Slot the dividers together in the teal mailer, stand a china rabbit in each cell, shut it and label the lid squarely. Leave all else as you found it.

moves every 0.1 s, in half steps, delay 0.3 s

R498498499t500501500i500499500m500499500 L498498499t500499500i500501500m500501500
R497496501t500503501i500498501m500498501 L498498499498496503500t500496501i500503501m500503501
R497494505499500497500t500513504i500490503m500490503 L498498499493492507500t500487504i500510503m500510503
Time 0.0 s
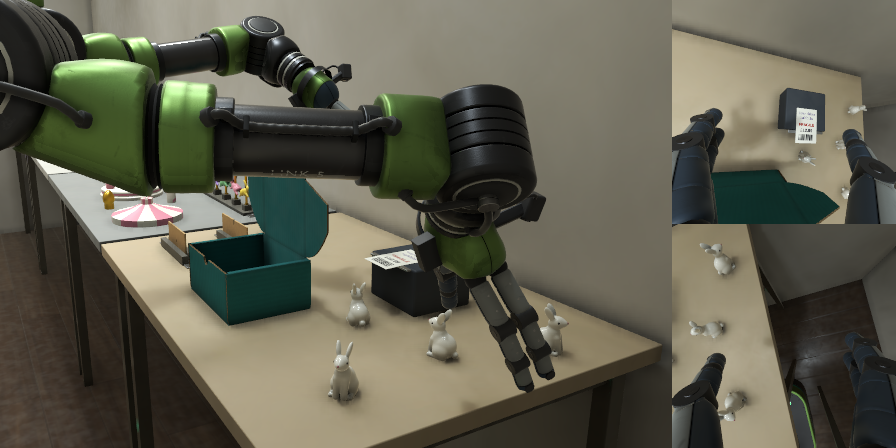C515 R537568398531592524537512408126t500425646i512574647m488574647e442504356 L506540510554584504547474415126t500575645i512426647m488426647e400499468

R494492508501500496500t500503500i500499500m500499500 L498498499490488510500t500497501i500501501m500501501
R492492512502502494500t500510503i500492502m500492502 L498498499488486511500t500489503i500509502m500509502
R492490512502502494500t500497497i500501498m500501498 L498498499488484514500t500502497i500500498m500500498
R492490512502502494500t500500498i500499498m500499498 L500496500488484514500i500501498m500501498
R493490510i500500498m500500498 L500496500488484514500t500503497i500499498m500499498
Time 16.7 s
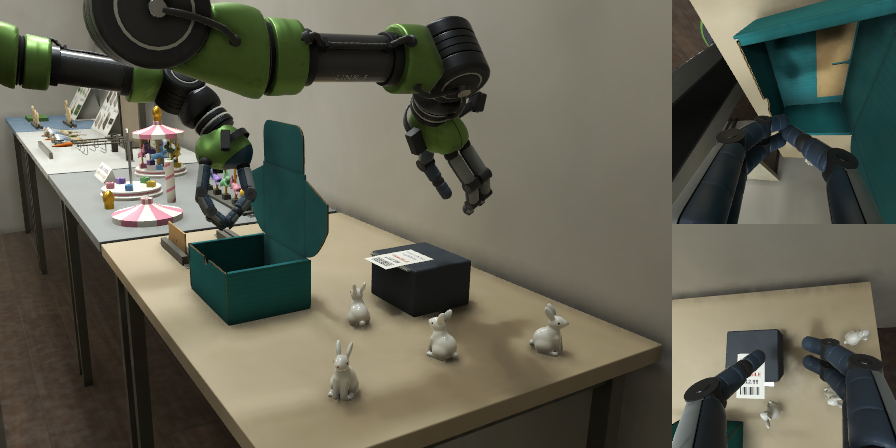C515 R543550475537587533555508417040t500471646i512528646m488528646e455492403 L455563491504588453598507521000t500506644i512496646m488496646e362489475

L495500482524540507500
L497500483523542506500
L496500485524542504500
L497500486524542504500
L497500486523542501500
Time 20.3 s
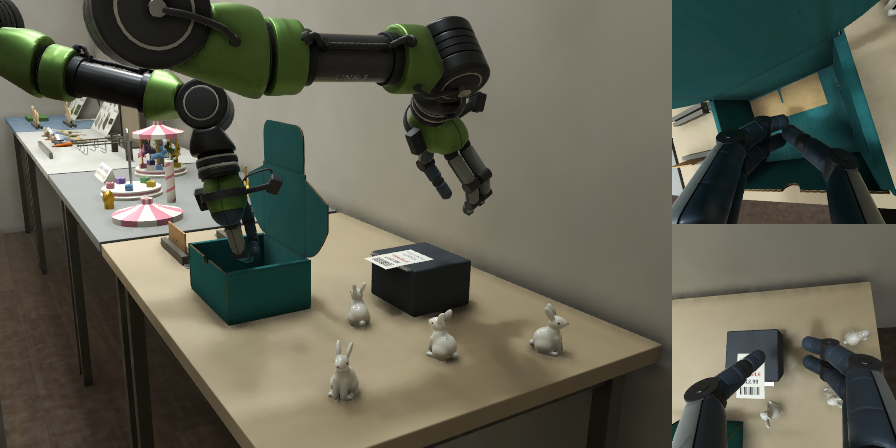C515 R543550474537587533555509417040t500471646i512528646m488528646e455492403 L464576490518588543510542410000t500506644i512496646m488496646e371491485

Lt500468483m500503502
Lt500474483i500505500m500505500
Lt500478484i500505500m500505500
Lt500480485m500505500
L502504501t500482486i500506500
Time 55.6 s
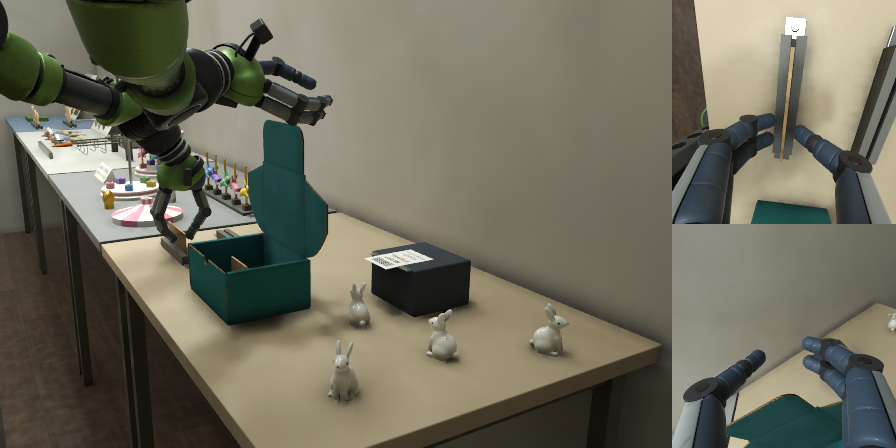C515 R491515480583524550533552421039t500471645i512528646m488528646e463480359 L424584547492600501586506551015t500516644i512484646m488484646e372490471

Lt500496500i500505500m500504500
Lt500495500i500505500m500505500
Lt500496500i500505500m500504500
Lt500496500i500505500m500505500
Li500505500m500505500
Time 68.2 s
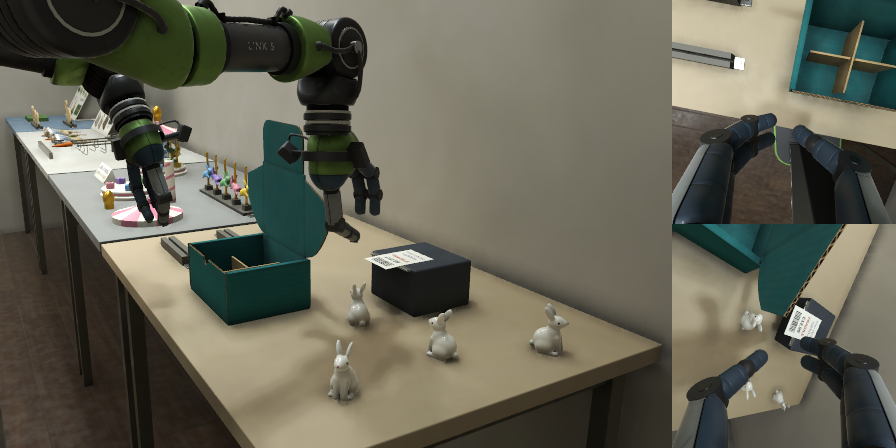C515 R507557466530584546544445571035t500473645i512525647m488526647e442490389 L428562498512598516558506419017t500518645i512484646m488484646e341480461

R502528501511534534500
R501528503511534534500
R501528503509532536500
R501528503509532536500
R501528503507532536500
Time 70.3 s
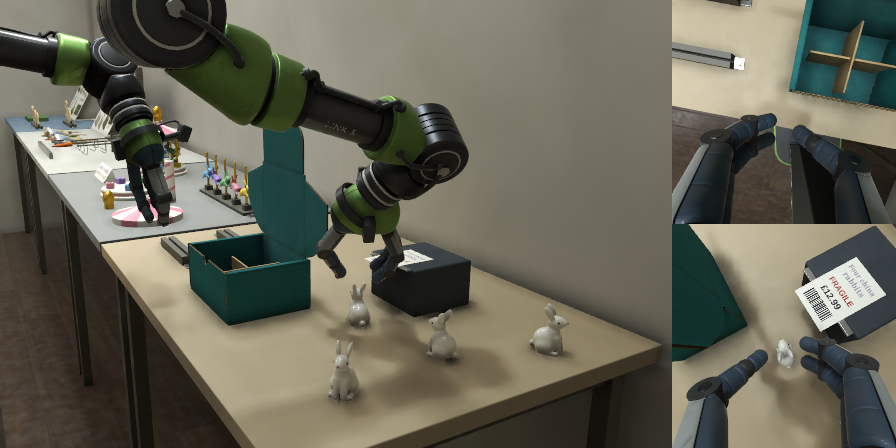C515 R507575468495587550599500510035t500473645i512525647m488526647e459492405 L428562498512598516558506419017t500518645i512484646m488484646e341480461

R498538511t500505500i500495500
R499532509t500505500i500495500m500494500
R497520505t500505500i500495500m500494500
R499510502t500505500i500495500m500494500
Rt500505500i500495500m500494500
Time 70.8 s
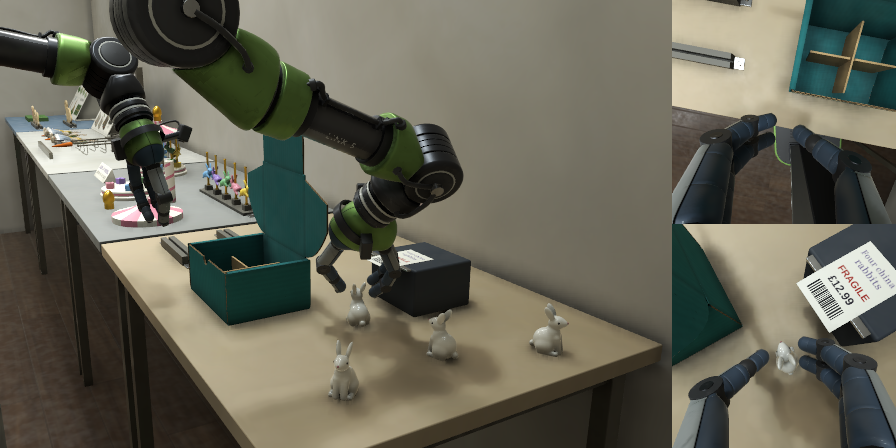C515 R507583470496587550600500508027t500477645i512522647m488522647e462491407 L428562498512598516558506419017t500518645i512484646m488484646e341480461

Rt500505500i500495500m500494500
Rt500505500i500495500m500494500
Rt500502500i500495500m500499500
Rt500499500i500495500
Ri500495500
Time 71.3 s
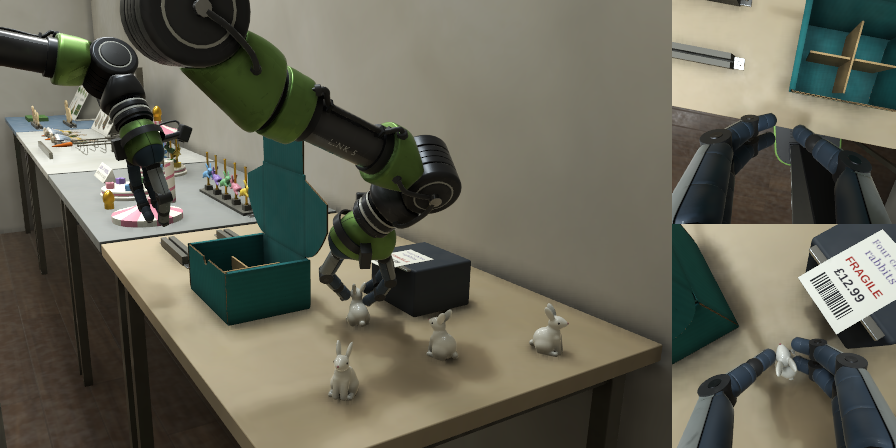C515 R507585471496587550600500508014t500484646i512515647m488514647e463491408 L428562498512598516558506419017t500518645i512484647m488484646e341480461

Ri500494500m500499499
Ri500494500
Rt500504499i500499499m500497499
Rt500507498i500497498m500495499
R498492499t500509497i500497497m500494498
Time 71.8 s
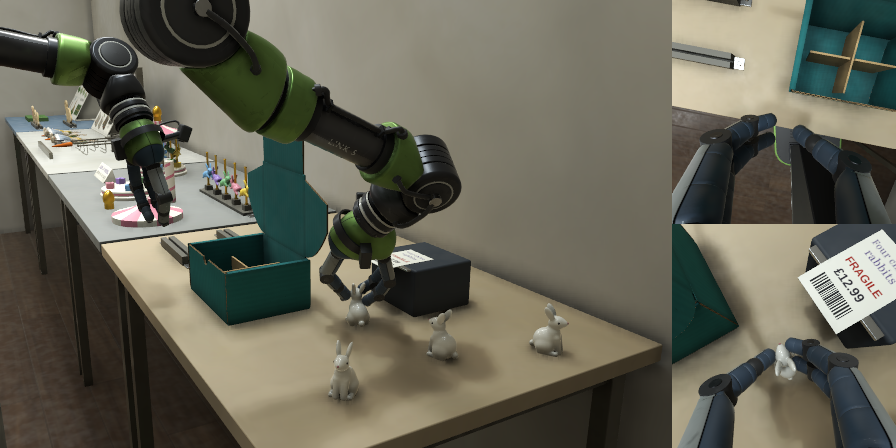C515 R507585471496587550600500508012t500482646i512509647m488514647e463491408 L428562498512598516558506419017t500518645i512484646m488484646e341480461

R498478499i500495497
R491462489t500506498i500495498
R479450474497502501500i500494498
R459440454492504502500
R436434441484506501500
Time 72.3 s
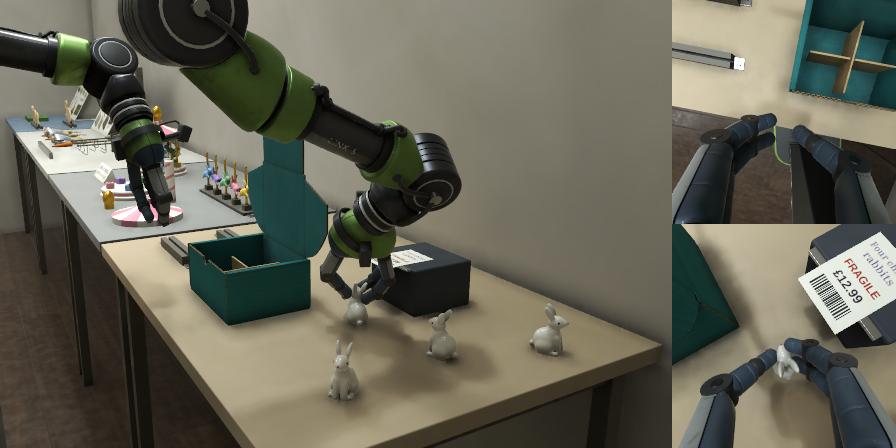C515 R507583471496587550600500508008t500485645i512509646m488512646e461491407 L428562498512598516558506419017t500518645i512484647m488484646e341480461

R417430445479508502500t500506498m500494498
R401428461474512502500t500507497i500493497
R395428491474514502500t500508497i500492497m500493498
R393434521476518500500
R399444552478520500500
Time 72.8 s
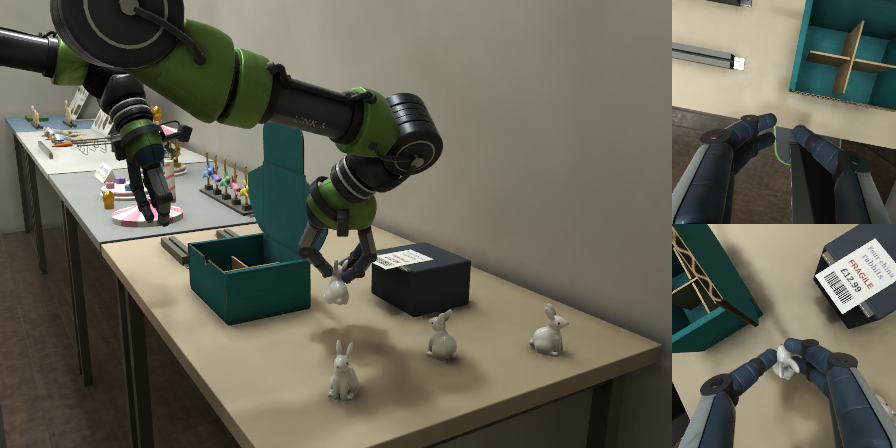C515 R496571461497591542600502504008t500485645i512509647m488512646e444491396 L428562498512598516558506419017t500518645i512484647m488484646e341480461

R406456573484522499500m500493497
R416468593492522497500
R426480607502524497500
R438490618511524495500
R447502623518524495500
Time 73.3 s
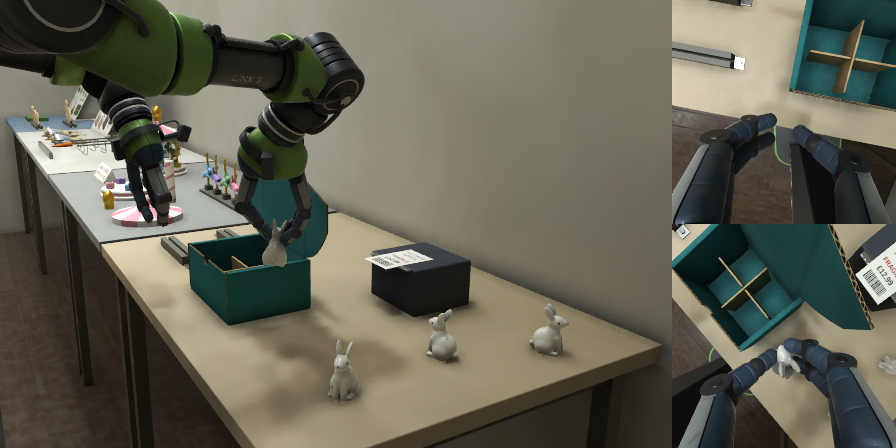C515 R475559468503597526600500491007t500486645i512509647m488512647e442489383 L428562497512598516558506419017t500518645i512484646m488484646e341480461

R457510623525524495500
R467520618531522497500
R477526601531518497500
R488528577527514497500
R495524550518508498500
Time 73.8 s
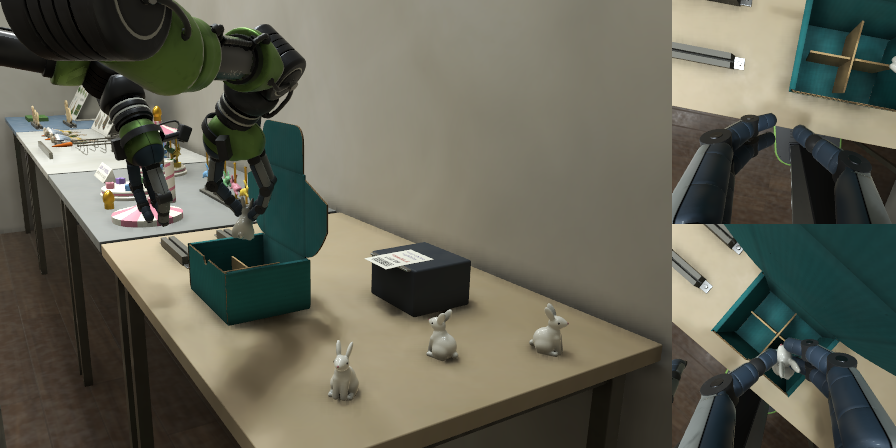C515 R463558492511594533596498474007t500486645i512509647m488512646e452490388 L428562498512598516558506419017t500518645i512484647m488484646e341480461

R499514526511504498500
Rt500506498i500494497m500494497
Rt500504499i500495498m500495498
hold
hold
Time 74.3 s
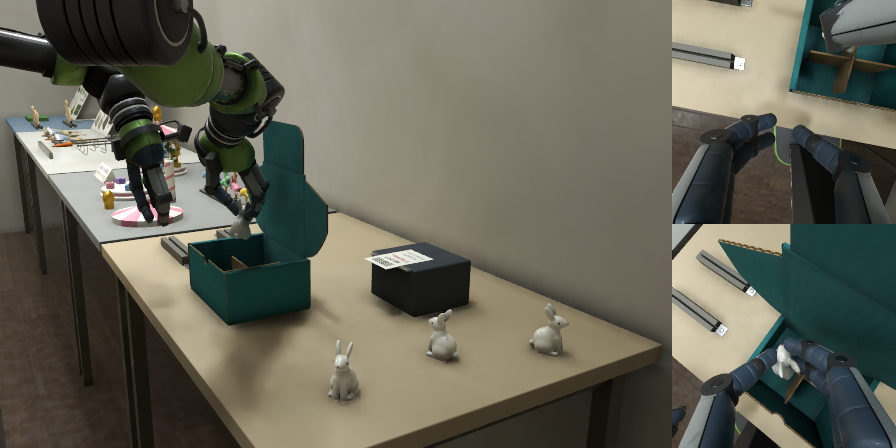C515 R461562505516588545594501466007t500486645i512509647m488512646e454491392 L428562498512598516558506419017t500518645i512484646m488484646e341480461

R511520502497502493500t500505498
R518540502493502485500
R519562504491502484500
R516572501494502488500
R509574501496502492500t500506498i500494498
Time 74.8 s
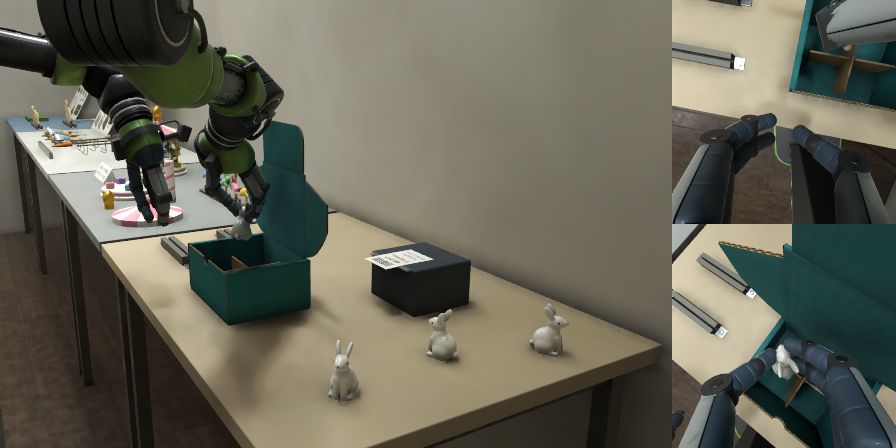C515 R462564506518588545594499466008t500485645i512509646m488512646e454491394 L428562498512598516558506419017t500518645i512484647m488484646e341480461

R506572499t500507498m500494498
R501556498t500508497i500493497
R499542497m500493497
R500528500t500506498i500494497m500494498
R500524500t500504499i500495498m500495498
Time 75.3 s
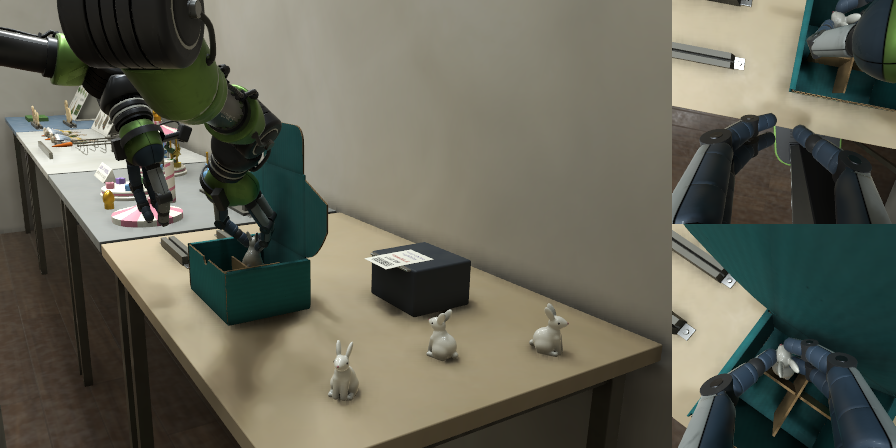C515 R465578506525588541593490465008t500485645i512508647m488512646e455492400 L428562498512598516558506419017t500518645i512484647m488484646e341480461

hold
hold
Rt500505498
R499500497
hold
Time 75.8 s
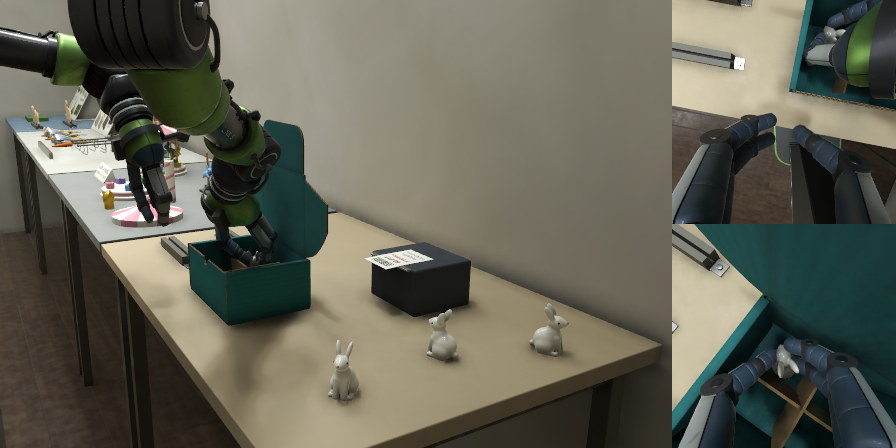C515 R465584506525588541593490465008t500485645i512508646m488511646e456492403 L428562498512598516558506419017t500518645i512484646m488484646e341480461

hold
hold
Rt500504499i500496499m500497499
Rt500501500i500499500m500499500
Rt500499500i500501500m500501500
Rt500498500i500502500m500502500
